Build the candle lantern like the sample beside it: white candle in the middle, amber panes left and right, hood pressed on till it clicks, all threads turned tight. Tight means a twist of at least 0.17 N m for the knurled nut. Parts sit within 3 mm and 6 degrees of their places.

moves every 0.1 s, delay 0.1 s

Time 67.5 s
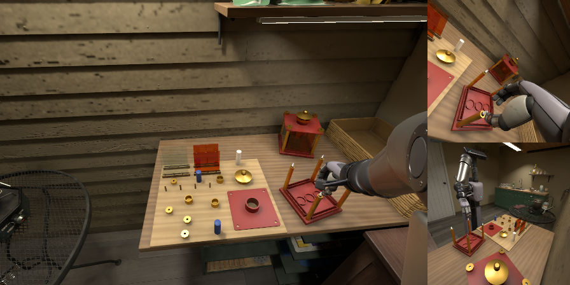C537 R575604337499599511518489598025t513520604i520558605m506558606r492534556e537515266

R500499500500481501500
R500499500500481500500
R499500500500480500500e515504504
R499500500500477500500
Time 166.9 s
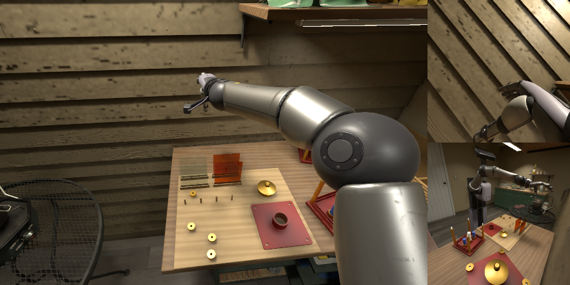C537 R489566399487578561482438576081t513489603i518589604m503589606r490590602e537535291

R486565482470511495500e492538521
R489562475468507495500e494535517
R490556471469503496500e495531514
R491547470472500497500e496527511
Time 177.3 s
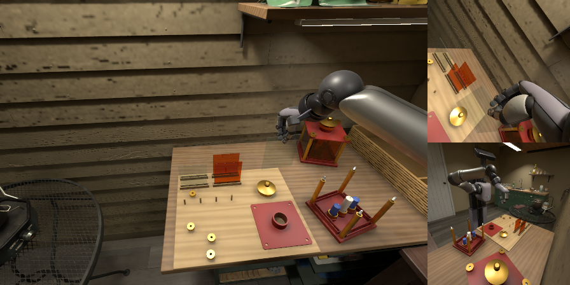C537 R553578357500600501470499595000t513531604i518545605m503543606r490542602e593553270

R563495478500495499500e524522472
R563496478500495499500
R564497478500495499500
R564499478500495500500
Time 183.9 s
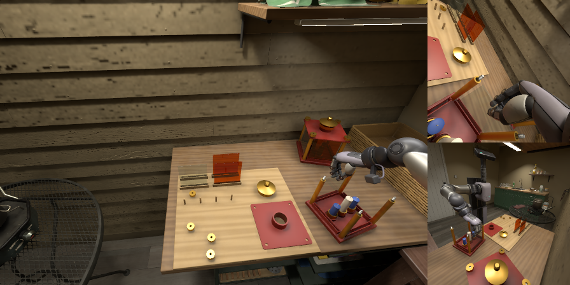C537 R598616357500600503456497590000t513531604i518545605m503543606r490542602e601570262

R498499499t501505499i500498499
Rt500502500i500499500m500499500
R499499499t500499500i500501500m500501500r500501500
Rt500498500i500502500m500502500r500502500
Rt500497500i500503500m500504500r500504500
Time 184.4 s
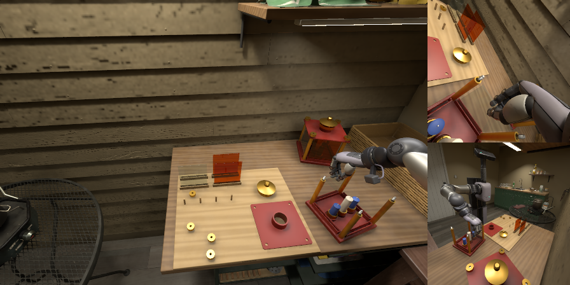C537 R598616357500600503456497590003t513529605i518546606m503544606r490543602e601570262

Rt500496500i500504500m500505500r500505500
Ri500506500m500508500r500509500
R499499499t500499500
hold
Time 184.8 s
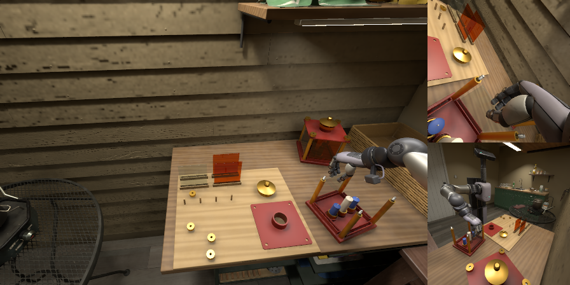C537 R598616357500600503456497590013t513526605i518551605m503552606r490551602e601570262

Rm501501500
hold
hold
hold
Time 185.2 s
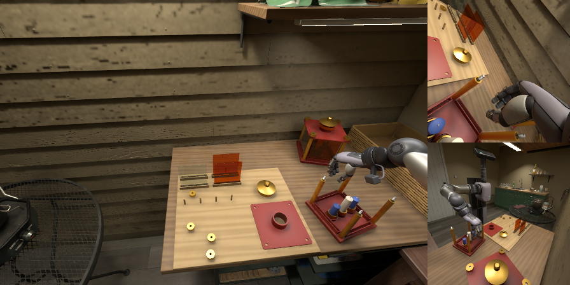C537 R598616357500600503456497590014t513526605i518553605m504553606r490553602e601570262

hold
hold
hold
R499499500500505500500
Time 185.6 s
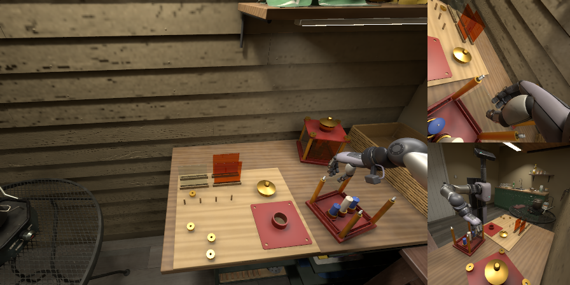C537 R598616357500600503456497590014t513526605i518553605m504553606r490553602e601570262

R499499500500510500500
R499499499500514500500
R499499499500516500500
R499499499500519500500
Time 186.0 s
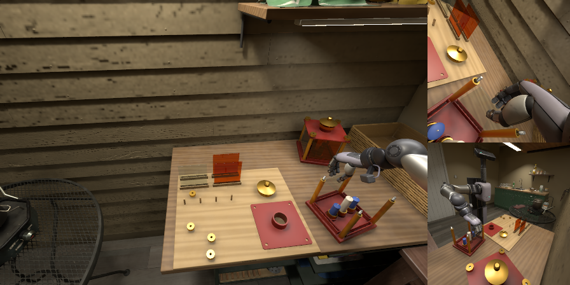C537 R598616357500600503466497594014t513526605i518553605m504553606r490553602e602570261

R498499500500521500500
R498499500501521500500
R499499500501518500500
R499499500500514500500
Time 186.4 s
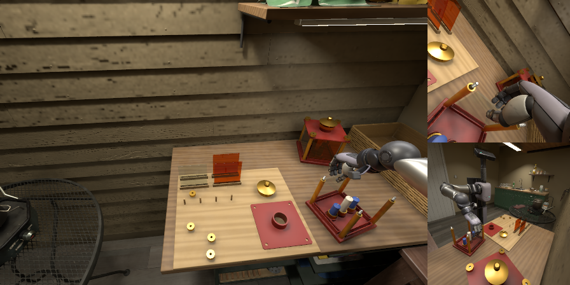C537 R598616357501600503489497599014t513526605i518553605m504553606r490553602e602570259

R499499500500510500500
hold
R499499499500501500500
R499498499500493500500
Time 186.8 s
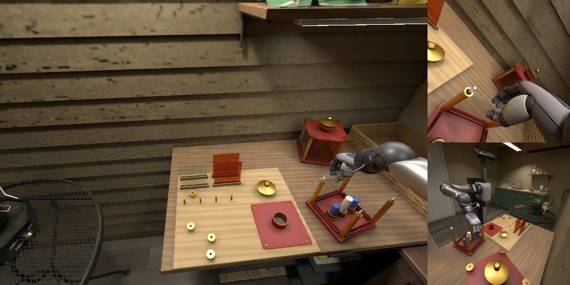C537 R598616357501600503500497600014t513526605i518553605m504553606r490553602e603569258

R499497499500485500500
R499494500500481500500
R499490500500480500500
R499485500500481500500
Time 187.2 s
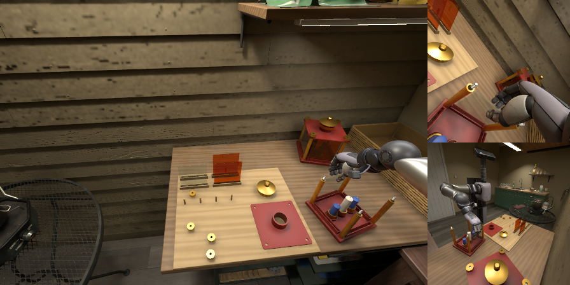C537 R598615357501600503484497599014t513526605i518553605m504553606r490553602e602569259

R499481499500483500500
R499479499500485500500
R499479499500487500500
R499482500500489500500
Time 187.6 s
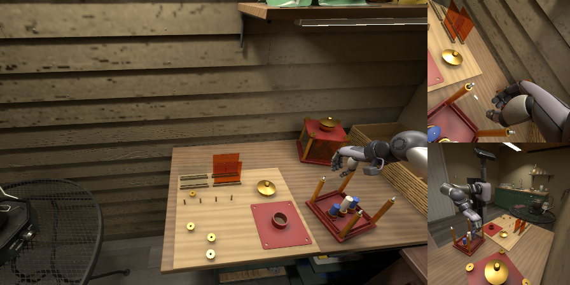C537 R598609357500600503464497593014t513526605i518553605m504553606r490553602e601568261

R499485500500491500500
R499490500
R499493499
hold
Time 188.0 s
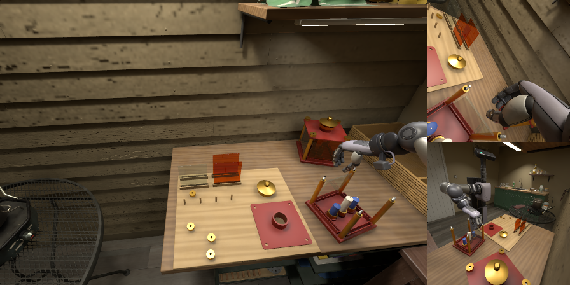C537 R598605357500600503456497590014t513526605i518553605m504553606r490553602e600567263

hold
hold
hold
R500503498500502500500
R500508495500504500500
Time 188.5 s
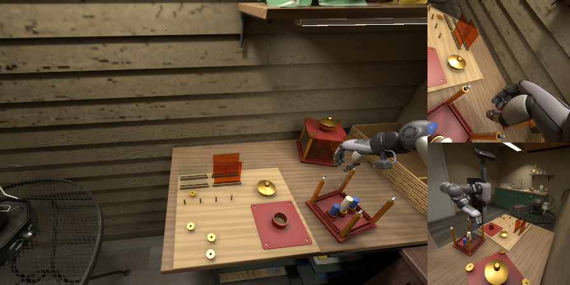C537 R598604357500600503457497590014t513526605i518553605m504553606r490553602e600567263

R501514492500508500500
R501518490500509500500
R501520491500508500500
R500521493500506500500
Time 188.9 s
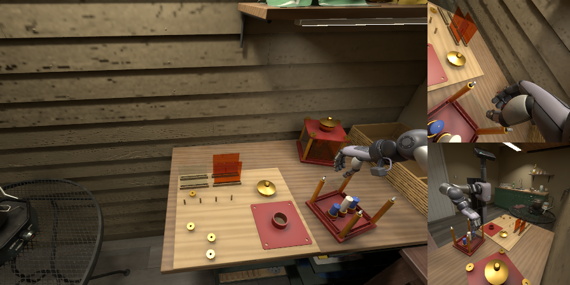C537 R599609355500600503464497593014t513526605i518553605m504553606r490553602e602568259

R500520496
R499517499500502500500
R499511501500505499500
R498505503500509499500
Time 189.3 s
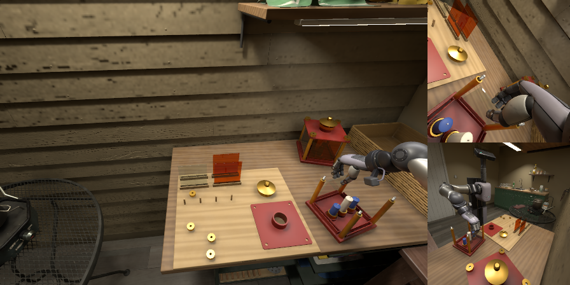C537 R599616354500600503468497595014t513526605i518553605m504553606r490553602e603570257

R497500505501512500500
R496498506501513500500
R497499506500513500500e499500502
R497499505500513500500e499500504
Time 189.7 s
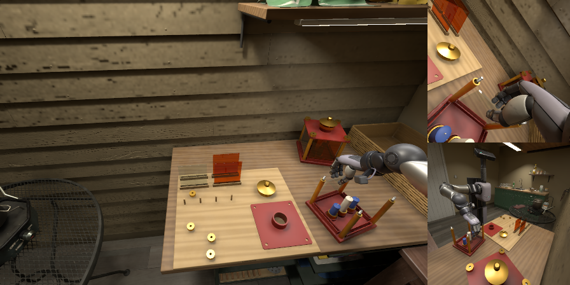C537 R598617356501600503483497599014t513526605i518553605m504553606r490553602e603570257

R497499505500512500500e499500504
R497499504500511500500
R497499503500509500500
R498499502500507499500
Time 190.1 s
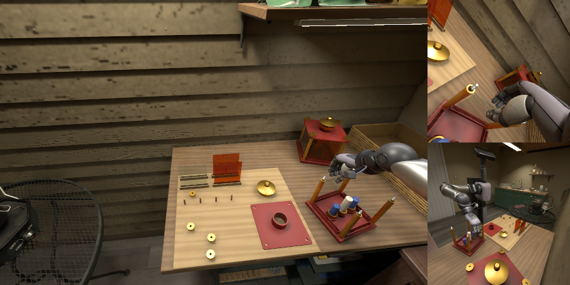C537 R598617357501600503496497600014t513526605i518553605m504553606r490553602e603570258

hold
R499499501
hold
R499499500500499500500
R499498499500495500500
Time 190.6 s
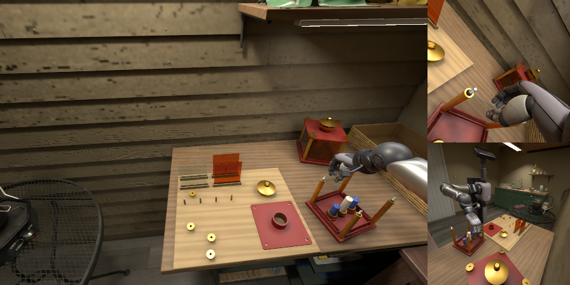C537 R598617358502600503500497600014t513526605i518553605m504553606r490553602e602570259

R499497499500490500500
R499494499500486500500
R499490499500485500500
R499485500500486500500
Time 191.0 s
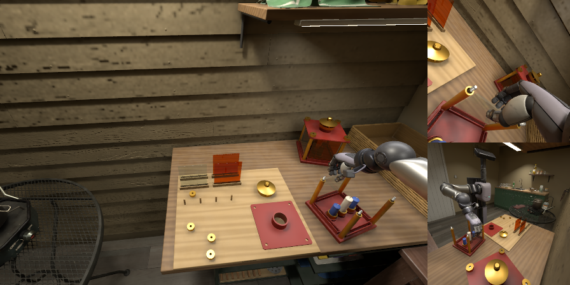C537 R598616358501600503491497600014t513526605i518553605m504553606r490553602e602570259

R499481500500488500500
R499479500500490500500
R499479499500491500500
R499482499500492500500
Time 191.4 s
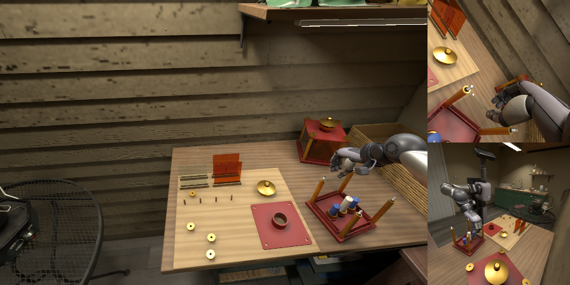C537 R598610358501600503475497597014t513526605i518553605m504553606r490553602e602568260

R499486499500494500500
R499490500500496500500
R499493500
hold
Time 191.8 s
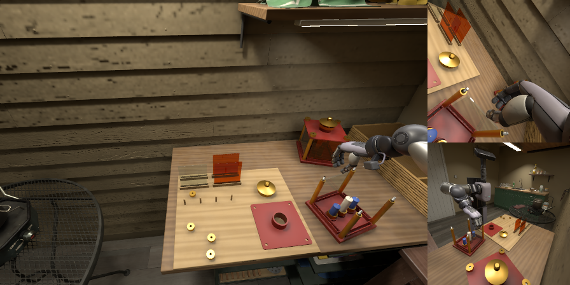C537 R598606358500600503469497595014t513526605i518553605m504553606r490553602e601567261

hold
hold
hold
R493497500t500498500i500501500m500501500r500502500
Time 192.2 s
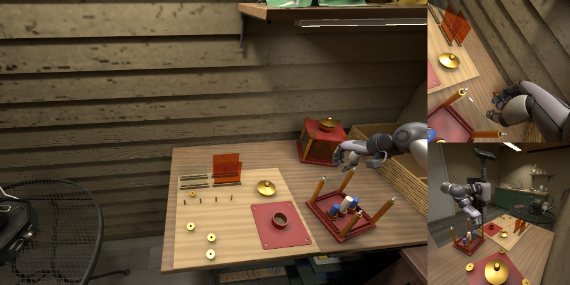C537 R598605358500600503468497595014t513526605i518553605m504553606r490553602e601567261

R484495501500501500500
R469491502500502500500
R455490504500503500500
R442492505500503500500e495493508
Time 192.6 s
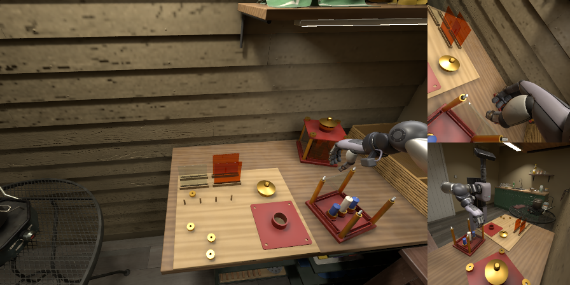C537 R593604358500600503469497595016t513525605i518553605m504554606r489555602e601566262

R435496506500504500500
R430500506500504500500
R429502506499504500500
R429503506499504500500
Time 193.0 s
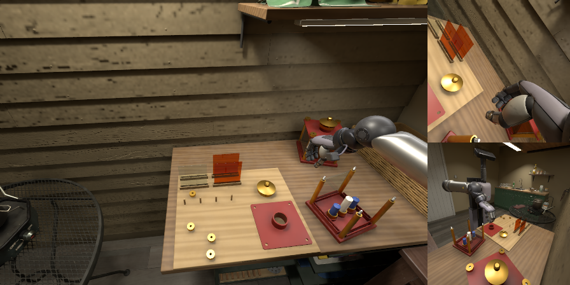C537 R570603361501600503473498596017t513524605i518554605m504554606r489555602e597562267

R429503507500504501500e478485527
R429504507500504501500e475486529
R429504506500504501500e471487531
R429503506500504500500e466486532
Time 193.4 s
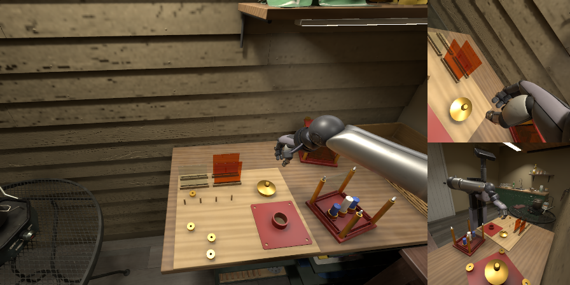C537 R550604363500600502477498597017t513524605i518554605m504554606r489555602e592557274

R429504506500504500500
R429503506500504500500
R429503506499504501500
R429504506499504501500e450493529
